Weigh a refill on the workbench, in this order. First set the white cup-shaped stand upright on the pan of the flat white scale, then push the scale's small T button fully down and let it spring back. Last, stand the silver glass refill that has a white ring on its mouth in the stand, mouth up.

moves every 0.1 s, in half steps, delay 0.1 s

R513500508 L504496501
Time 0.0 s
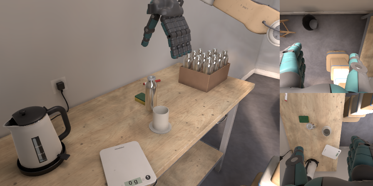C529 R518551436500600500571500430156t500404681i543593684m514593684r486593684l457593684e576505492 L611641242500600500429501571156t500597680i543407683m514407683r486407683l457407683e675590293

hold
R512504504498500500500 L504496501
R511514496494500499500
R510524487490502498500
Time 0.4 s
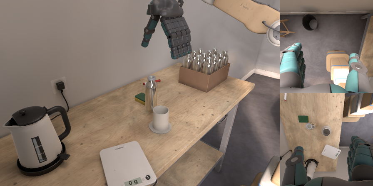C529 R518552435501600499571499430156t500404681i543593684m514593684r486593684l457593684e576504492 L611641242500600500429501571156t500597680i543407683m514407683r486407683l457407683e675589293

R509532479488502498500e492518501
R511540471485502495500e492518501
R514548464479504492500e487528504
R515554456475506492500e485536506
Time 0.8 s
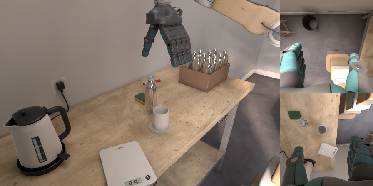C529 R518561427505599487569487429156t500404681i543593684m514593684r486593684l457593684e574509493 L611641242500600499429501571156t500597680i543407683m514407683r486407683l457407683e675589293

R517558448473508492500e485546506
R520560442469512489500
R522562439466516486500
R525564433462518484500
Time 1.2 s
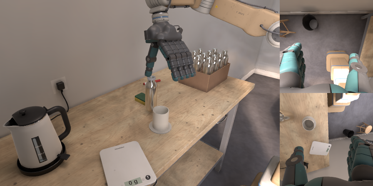C529 R520573415511594469562469428156t500404681i543593684m514593684r486593684l457593684e573514494 L611641242500600499429501571156t500597680i543407683m514407683r486407683l457407683e675590293

R526560429461522481500
R526558427459526477500
R525552431458530475500
R523548433456536472500
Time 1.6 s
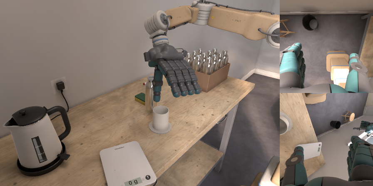C529 R524587398517580442542441431156t500404681i543593684m514593684r486593684l457593684e571528497 L611641242500600499429501571156t500597680i543407683m514407683r486407683l457407683e675590293

R518544438456542471500
R510538449457548467500
R501536460456552462500
R492534472458556461500
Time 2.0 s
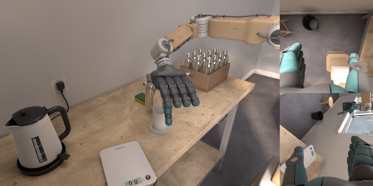C529 R525596385509554416504416446156t500404681i543593684m514593684r486593684l457593684e574544501 L611641242500600500429501571156t500597680i543407683m514407683r486407683l457407683e675590293

R486534484460558459500
R483532493462560461500
R482528501461560463500
R478520509463560468500
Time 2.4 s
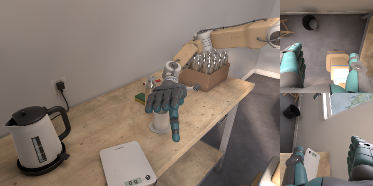C529 R520604381482529406461410480156t500404681i543593684m514593684r486593684l457593684e582563506 L611641242500600500429501571156t500597680i543407683m514407683r486407683l457407683e675590293

R473512514464560472500
R469500517467558480500
R464490520466556486500
R459480526467558493500
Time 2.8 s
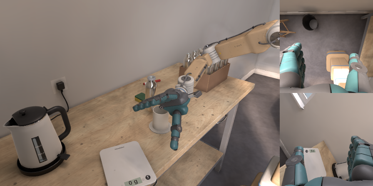C529 R513607383447512416445420524156t500404681i543593684m514593684r486593684l457593684e595582506 L611641242500600500429501571156t500597680i543407683m514407683r486407683l457407683e675589293

R461474530466558494500
R466474535468556495500
R475476541467558493500
R486484546469556491500
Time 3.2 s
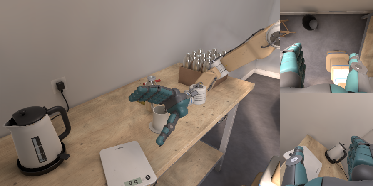C529 R503602391417499444459433563156t500404681i543593684m514593684r486593684l457593684e605600497 L611641242500600500429501571156t500597680i543407683m514407683r486407683l457407683e674589293

R498492550467556489500
R509498554468554487500
R520504554468552485500
R528512553470550483500
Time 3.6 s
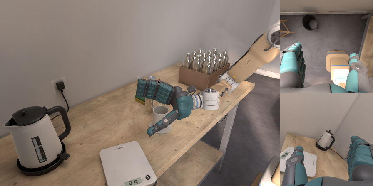C529 R503602403402499482484455588156t500404681i543593684m514593684r486593684l457593684e615615483 L611641242500600500429501571156t500597680i543407683m514407683r486407683l457407683e674589293

R537518549470548483500
R545524544473546481500
R553526537475544480500
R556528531475540480500
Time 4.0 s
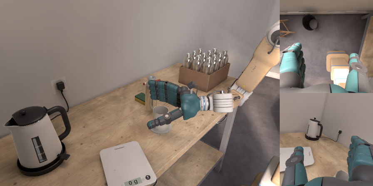C529 R511607414402513515511475596156t500404681i543593684m514593684r486593684l457593684e624624467 L611641242500600500429501571156t500597680i543407683m514407683r486407683l457407683e674589294

R559528526477538480500
R561528522479534480500
R560526516481530481500
R559524512483528481500
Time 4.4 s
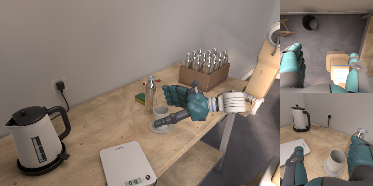C529 R524615420412532536534488593156t500404681i543593684m514593684r486593684l457593684e632629453 L611641242501600500429501571156t500597680i543407683m514407683r486407683l457407683e674589294

R554522507485524483500
R550518504486520486500
R542514501490516486500
R536510500492514489500
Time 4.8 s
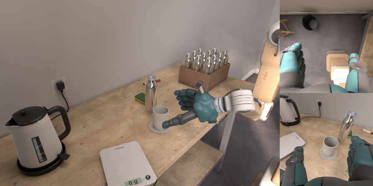C529 R535620422424546545548493588156t500404681i543593684m514593684r486593684l457593684e638630442 L611641241500600500429501571156t500597680i543407683m514407683r486407683l457407683e674589294

R530508501493512491500
R522506502495508493500
R512502500
R506498501498502500500
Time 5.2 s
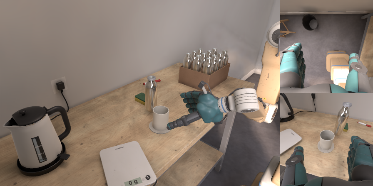C529 R541623422430553548554494584156t500404681i543593684m514593684r486593684l457593684e640630437 L611641241500600500429501571156t500597680i543407683m514407683r486407683l457407683e674589294

hold
hold
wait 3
R504496503
hold
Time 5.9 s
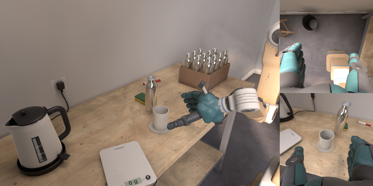C529 R541623422430553549554494584156t500404681i543593684m514593684r486593684l457593684e640630437 L611641241500600500429501571156t500597680i543407683m514407683r486407683l457407683e674589294

hold
R502496500
hold
R500498502t500502500i500498500m500498500r500498500l500498500
R490506511t500507500i500492500m500492500r500492500l500492500
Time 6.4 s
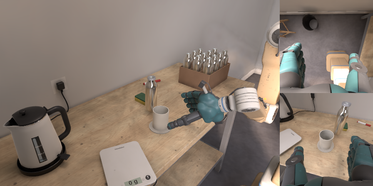C529 R541622422430553549554494584156t500404681i543593684m514593684r486593684l457593684e641630437 L611641241500600500429501571156t500597680i543407683m514407683r486407683l457407683e674589294

R474514520t500511500i500488500m500488500r500488500l500488500
R460522532t500511500i500489500m500489500r500489500l500489500
R451528539t500510499i500489500m500489500r500489500l500489500
R449528538t500510499i500489500m500489500r500489500l500489500
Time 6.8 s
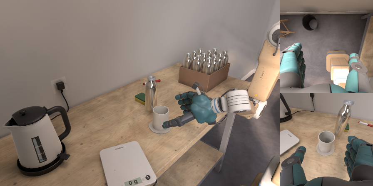C529 R534626427430552549554494584141t500414681i543581684m514581684r486581684l457581684e632629446 L611641241500600500429501571156t500597680i543407683m514407683r486407683l457407683e674589294

R454526535t500510499i500489499m500489499r500489499l500489499
R461522530t500510499i500490499m500490499r500490499l500490499
R468518525t500511500i500491500m500491500r500491500l500491500
R474512520t500510500i500495500m500495500r500495500l500495500
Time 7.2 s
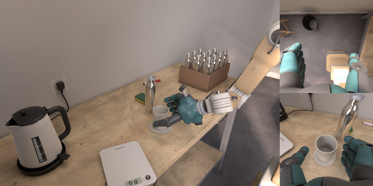C529 R524633434430553549554494584117t500425681i543568683m514568683r486568683l457568683e620625462 L611641242500600500429501571156t500597680i543407683m514407683r486407683l457407683e674589294

R481508515t500505500i500496500m500496500r500496500l500496500
R490504509t500504500
R499498504i500498500m500498500r500498500l500498500
Rt500501500i500499500m500499500r500499500l500499500
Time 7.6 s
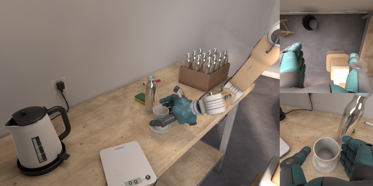C529 R520635437430553549554494584106t500432681i543564683m514564683r486564683l457564683e615622468 L611641242500600500429501571156t500597680i543407683m514407683r486407683l457407683e674589293

Rt500501500
Rt500501500
hold
R502496498
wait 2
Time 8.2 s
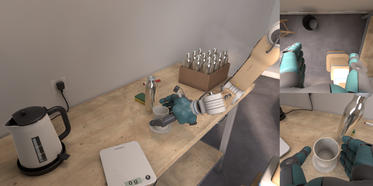C529 R520635436430553549554494584105t500433680i543563683m514563683r486563683l457563683e615622468 L611641242501600500429501571156t500597680i543407683m514407683r486407683l457407683e674589293

hold
R506496499
R508494499t500503500i500498500m500498500r500498500l500498500
Rt500502500i500497500m500497500r500497500l500497500
Rt500507500i500492500m500492500r500492500l500492500
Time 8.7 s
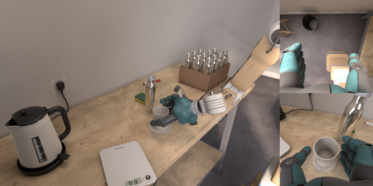C529 R521634436430553549554494584103t500433680i543563683m514563683r486563683l457563683e615622467 L611641242501600500429501571156t500597680i543407683m514407683r486407683l457407683e674589294

Rt500512500i500488500m500488500r500488500l500488500
Rt500512500i500488500m500488500r500488500l500488500
Rt500512500i500488500m500488500r500488500l500488500
Rt500512500i500488500m500488500r500488500l500488500
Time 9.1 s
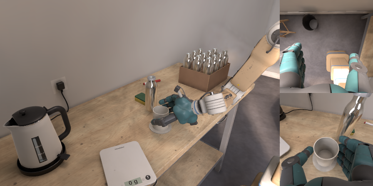C529 R521635436430553549554494584082t500443680i543551683m514551683r486551683l457551683e615622467 L611641242501600500429501571156t500597680i543407683m514407683r486407683l457407683e674589294

Rt500512500i500495500m500495500r500495500l500495500
Rt500499500i500495500m500500501r500501500l500495500
Rt500503500i500499500m500499500r500499500l500499500
Rt500508499i500496500m500496500r500496500l500496500
Rt500515498i500494499m500494499r500494499l500494499
Rt500515498i500494499m500494499r500494499l500494499
Rt500515498i500494499m500493499r500493499l500494499
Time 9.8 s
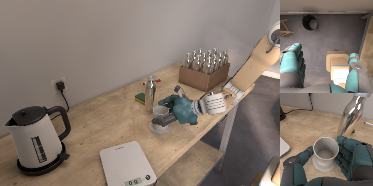C529 R521635436430553549554494584071t500448680i543544684m514544684r486544684l457544684e615622467 L611641242501600500429501571156t500597680i543407683m514407683r486407683l457407683e674589294

R504494501i500494499l500494499
R502480498
R501464494500498500500
R495448481500496500500
R489442468500490500500
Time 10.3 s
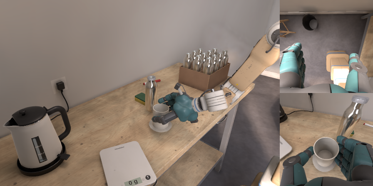C529 R521630435430553548553494584070t500448680i543544684m514544684r486544684l457544684e613622467 L611641242501600500429501571156t500597680i543407683m514407683r486407683l457407683e674589294

R482444446500480500500
R475454429500472500500
R467464418500468500500
R462474413500466500500
